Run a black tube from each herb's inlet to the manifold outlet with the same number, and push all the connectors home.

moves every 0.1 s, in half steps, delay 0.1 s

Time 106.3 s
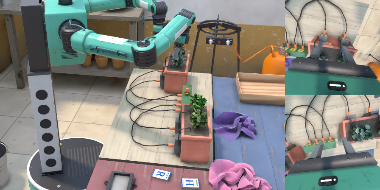C530 R540701702483598509515493599060e499663621 L520707754500600500515500599060e480663838

R424476423491500485500 L497496503500500500500
R424482425493502487500
R437482435493502489500
R448484447494500492500
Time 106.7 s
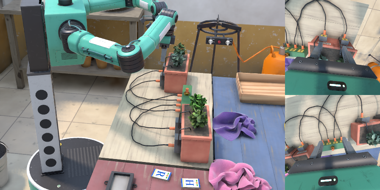C530 R524697685495600504515497599060e484660603 L520707754500600500515500599060e480663838

R464488465495500493500
R477492481
R488496493498500499500
hold
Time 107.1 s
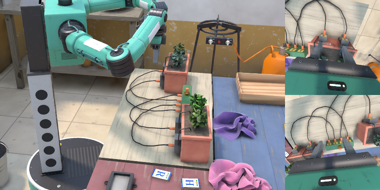C530 R516694677500600501516499599060e476661596 L520707754500600500515500599060e480663838

hold
hold
L497498500
hold
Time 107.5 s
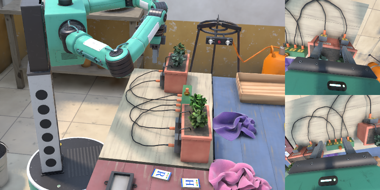C530 R516694677500600500515500599060e476661596 L520707754500600500515500599060e480663838

hold
hold
hold
hold
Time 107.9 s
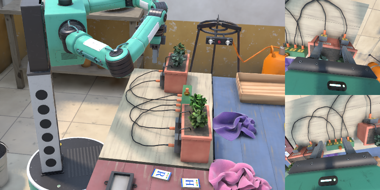C530 R516694677500600500515500599060e476661596 L520707754500600500515500599060e480663838

done
